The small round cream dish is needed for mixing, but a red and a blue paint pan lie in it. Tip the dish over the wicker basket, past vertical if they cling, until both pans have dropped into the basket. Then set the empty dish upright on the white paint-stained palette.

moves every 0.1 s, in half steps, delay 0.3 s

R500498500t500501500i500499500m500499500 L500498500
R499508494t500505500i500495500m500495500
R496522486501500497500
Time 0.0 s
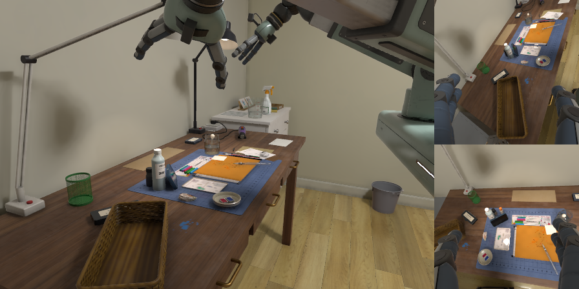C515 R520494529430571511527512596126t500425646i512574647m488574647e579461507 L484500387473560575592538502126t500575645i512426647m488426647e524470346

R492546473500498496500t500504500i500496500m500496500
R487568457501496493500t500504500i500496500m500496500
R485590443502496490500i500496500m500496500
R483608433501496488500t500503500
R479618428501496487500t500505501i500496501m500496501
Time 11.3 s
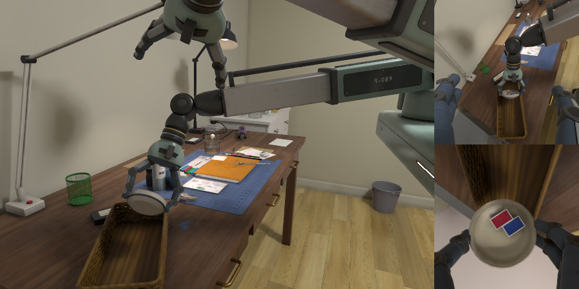C515 R459577412470581449590542513084t500444645i512546647m488543647e503524444 L484500387473560575592538502126t500575645i512426647m488426647e524470346

R466500507456522515500
R482498513456520515500
R494498516455518518500
R503492521455516518500
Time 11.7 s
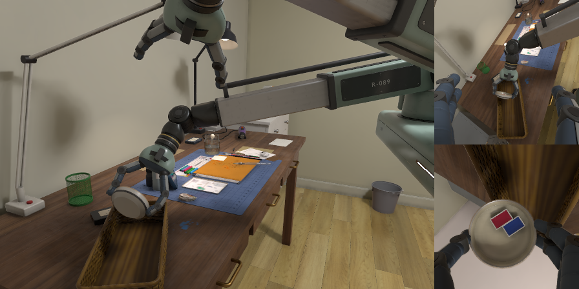C515 R450578411458565437588547490084t500444645i512546647m488543647e501532449 L484500387473560575592538502126t500575645i512426647m488426647e524470346

R507488521454514521500
R509482520454512521500
R511478519454510521500
R509476520458506519500
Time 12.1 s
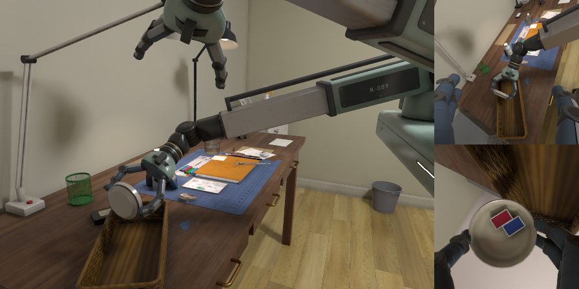C515 R448577413446545429581550470084t500444645i512546647m488543647e505542455 L484500387473560575592538502126t500575645i512426647m488426647e524470346

R508476518464504518500
R507478515472502515500
R505484511479502512500
hold
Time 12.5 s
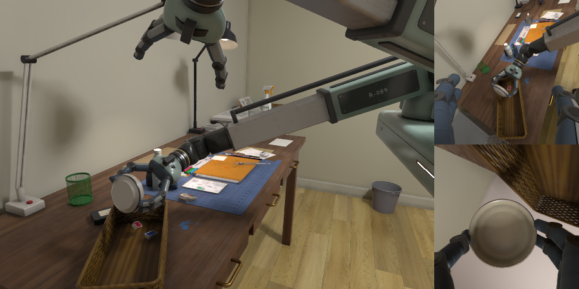C515 R449574415439521424574549454084t500444645i512546647m488543647e510552460 L484500387473560575592538502126t500575645i512426647m488426647e524470346

R502492504
R501494502496500502500
hold
hold
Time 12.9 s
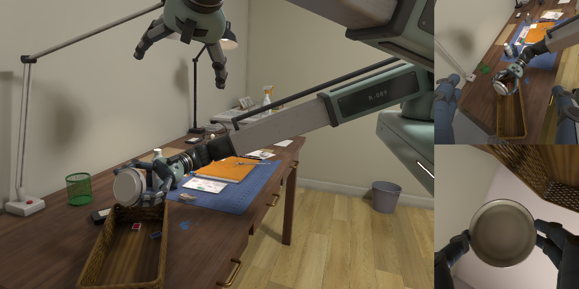C515 R450571417437507423570547447084t500444645i512546647m488543647e511557462 L484500387473560575592538502126t500575645i512426647m488426647e524470346

hold
hold
hold
R502498499
R501498497
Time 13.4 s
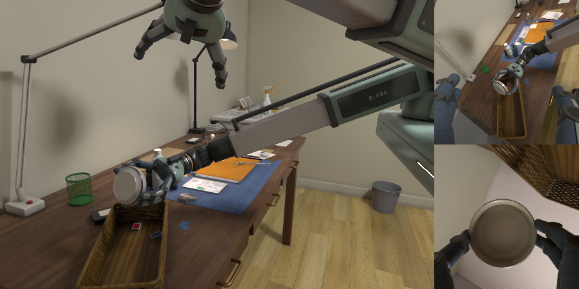C515 R450570417437506423570547446084t500444645i512546647m488543647e511557462 L484500387473560575592538502126t500575645i512426647m488426647e524470346

hold
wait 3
R506498513506500499500
R512498526514498496500
R521496547525496493500
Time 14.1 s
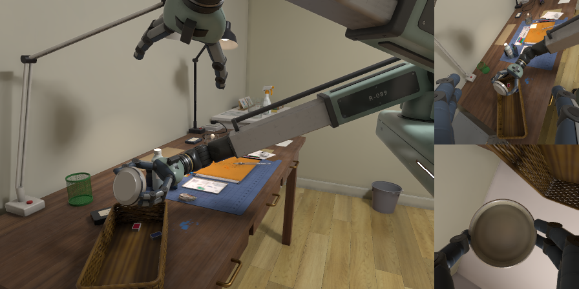C515 R450570417437506423570547446084t500444645i512546647m488543647e511557462 L484500387473560575592538502126t500575645i512426647m488426647e524470346

R529496564534494489500
R533498577543494487500
R536500585546494486500
R538502588548492485500
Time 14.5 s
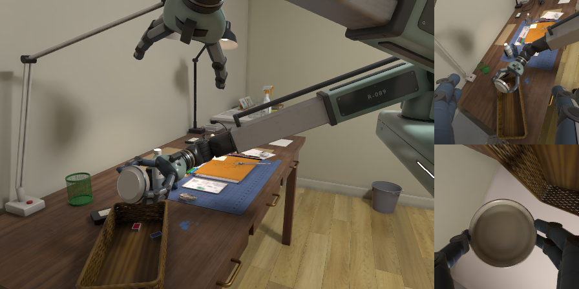C515 R451571420437511423571549449084t500444645i512546647m488543647e513554465 L484500387473560575592538502126t500575645i512426647m488426647e524470346

R539504590548492485500
R539506590548492485500
R538506588549492487500
R540508587551494486500
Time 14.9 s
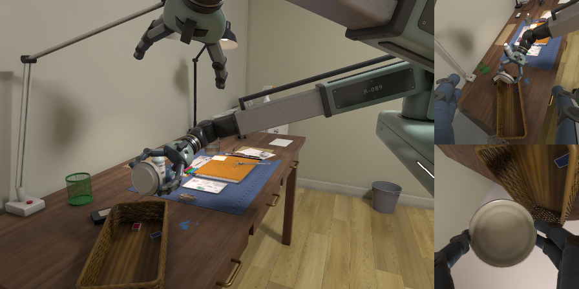C515 R457572434442536427577554466084t500444645i512546647m488543647e516543473 L484500387473560575592538502126t500575645i512426647m488426647e524470346

R539510586551494486500
R539512586550494484500
R537512586550492484500
R537514586550492484500
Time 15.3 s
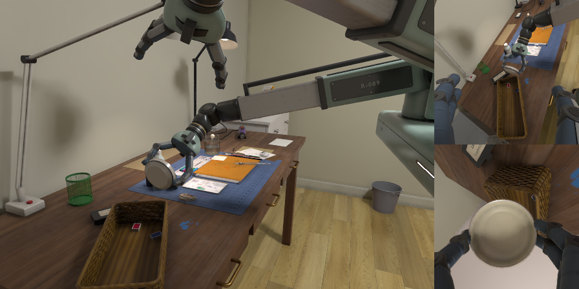C515 R463574448449558437582555484084t500444645i512546647m488543647e518533480 L484500387473560575592538502126t500575645i512426647m488426647e524470346

R537514586551492486500
R538518584549492487500
R538518584549492487500
R536520585548494485500
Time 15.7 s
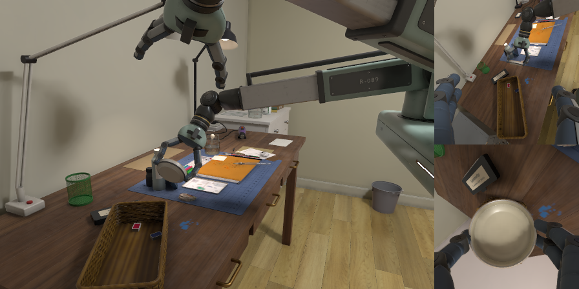C515 R469577462457577453587550502084t500444645i512546647m488543647e519525483 L484499387473560575592538502126t500575645i512426647m488426647e524470346

R535522583550494484500
R537526582550494484500
R536528580551492486500
R536532580551492486500
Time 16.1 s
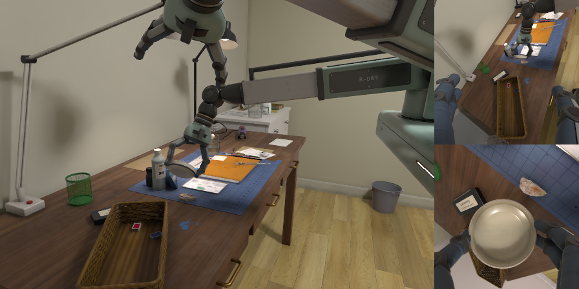C515 R475580475464590474590541517084t500444645i512546647m488543647e521522485 L484499387473560575592538502126t500575645i512426647m488426647e524470346

R535534578551492486500
R535536577550492484500
R534540575550492484500
R533544573549494487500
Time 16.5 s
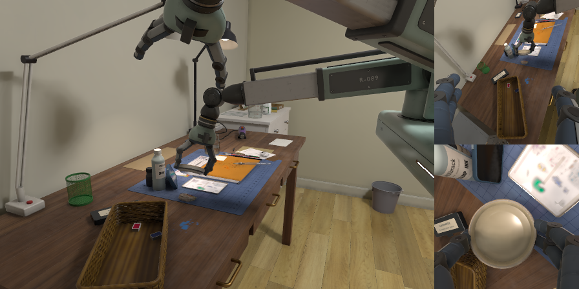C515 R481585488472596498591527530084t500444645i512546647m488543647e522522484 L484499387473560575592538502126t500575645i512426647m488426647e524470346

R533548568549494487500
R527548560545494488500
R523548551539494489500
R519544542527496492500
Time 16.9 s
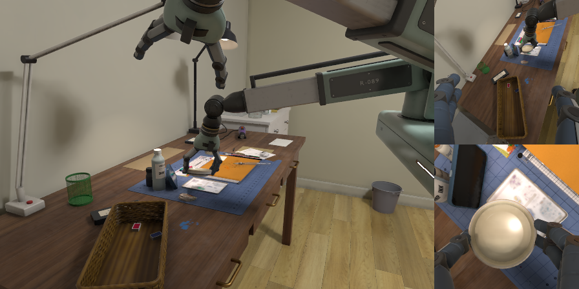C515 R486592501480595522592511539084t500444645i512546647m488543647e522527482 L484499387473560575592538502126t500575645i512426647m488426647e524470346

R515540533517498494500
R510526522
hold
hold
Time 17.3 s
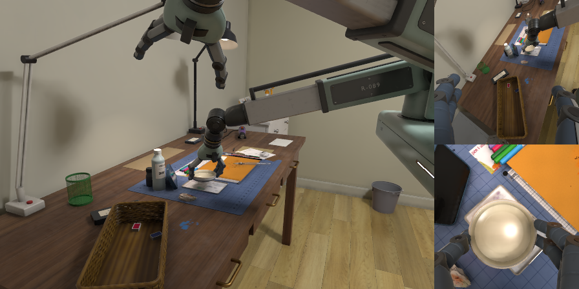C515 R490600509484590540591498542084t500444645i512546647m488543647e523536479 L484499387473560575592538502126t500575645i512426647m488426647e524470346

R503500501
hold
hold
hold
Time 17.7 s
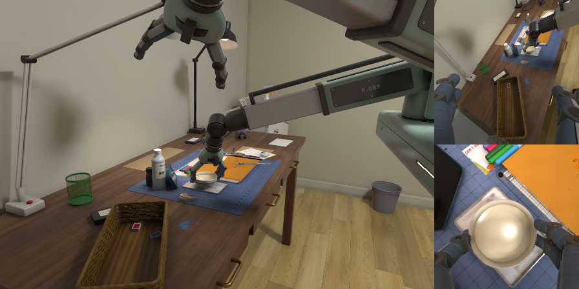C515 R491602511485589542590496542084t500444645i512546647m488543647e523540480 L484499387473560575592538502126t500575645i512426647m488426647e524470346

R499502498
R500504496
R500508496
R501510497
R502512499
R502512499
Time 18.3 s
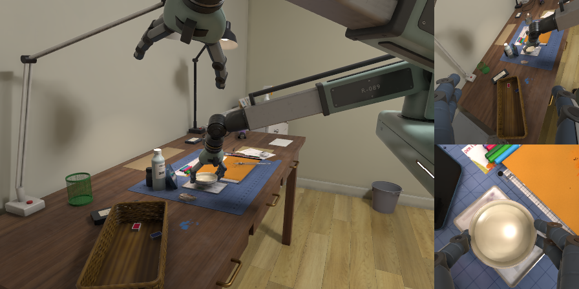C515 R491603511485589542590496542084t500444645i512546647m488543647e524540480 L484499387473560575592538502126t500575645i512426647m488426647e524470346

R502512499
R500512500500498500500
R500510500
R500510500
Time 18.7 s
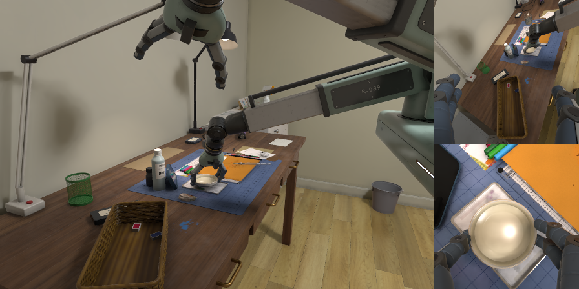C515 R491605511485589542590496542084t500444645i512546647m488543647e524542479 L484499387473560575592538502126t500575645i512426647m488426647e524470346

R500510500
R500498500
hold
hold
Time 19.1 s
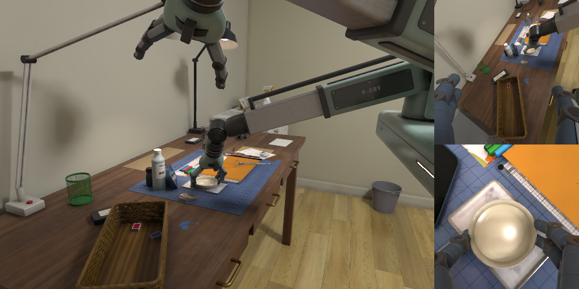C515 R491607511484589542590496543084t500444645i512546647m488543646e524544479 L484499387473560575592538502126t500575645i512426647m488426647e524470346

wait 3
R500496500t500516501i500487499m500486499
Rt500507501i500494500m500494500
Rt500499500i500501500m500501500
R501494502t500498500i500503500m500503500
R501484502t500496500i500504500m500504500
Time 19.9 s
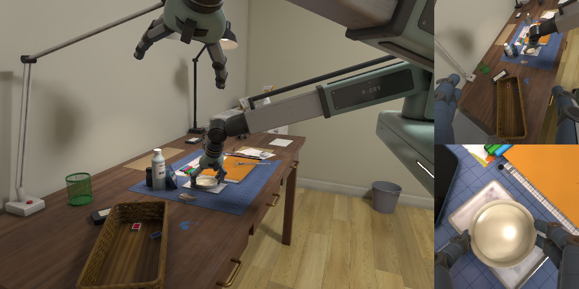C515 R491607511484589542590496543084t500443645i512546647m488543647e524544479 L484499387473560575592538502126t500575645i512426647m488426647e524470346

R500472500t500490500i500513500m500517500
R502454499t500486500i500518500m500523500
R502438495t500493500m500517500
R505416491t500499500m500508499
R506400484
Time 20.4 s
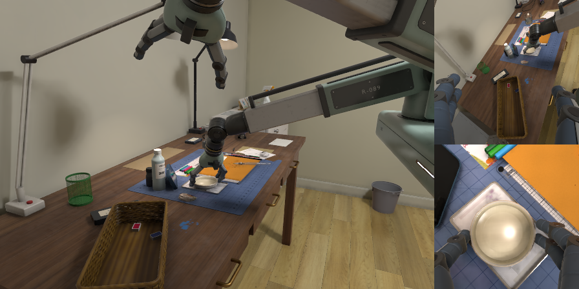C515 R491605511484589542590496543097t500437645i512552647m488550647e524542479 L484499387473560575592538502126t500575645i512426647m488426647e524470346

R510394478t500502500
R511396475
R509414476
R508434479
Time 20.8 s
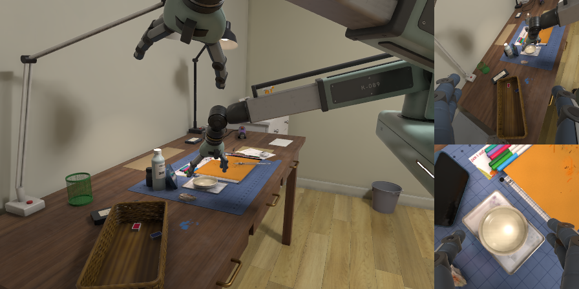C515 R491594510484589542590496543118t500431646i512566647m488567647e525533478 L484499387473560575592538502126t500575645i512426647m488426647e524470346

R505460487
hold
hold
hold
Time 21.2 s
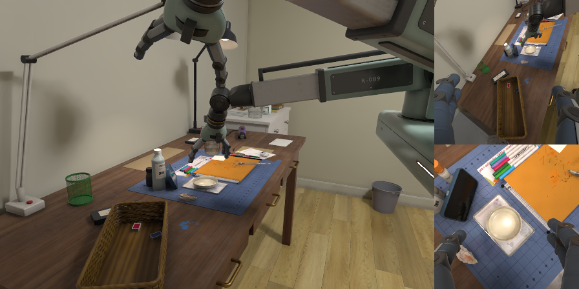C515 R493579506484589542590496543118t500432645i512566647m488567646e527521475 L484499387473560575592538502126t500575645i512426647m488426647e524470346

hold
hold
hold
hold
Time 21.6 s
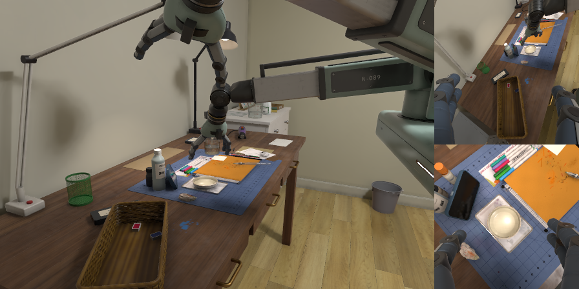C515 R493577505484589542590496543118t500432645i512566647m488567646e527519474 L484499387473560575592538502126t500575645i512426647m488426647e524470346

hold
hold
hold
hold
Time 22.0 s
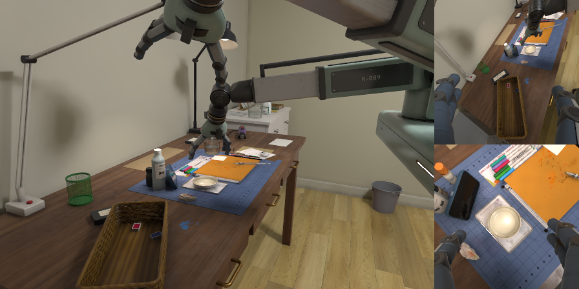C515 R493577505484589542590496543118t500432645i512566647m488567646e527519474 L484499387473560575592538502126t500575645i512426647m488426647e524470346

hold
hold
hold
hold
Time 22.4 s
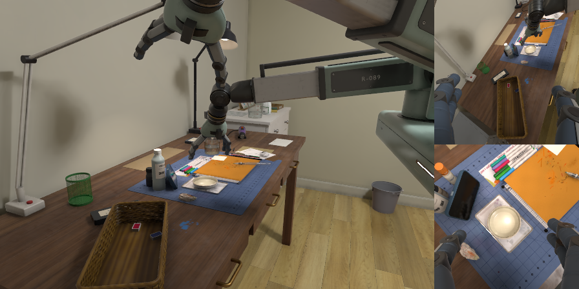C515 R493577505484589542590496543118t500432645i512566647m488567646e527519474 L484499387473560575592538502126t500575645i512426647m488426647e524470346

done
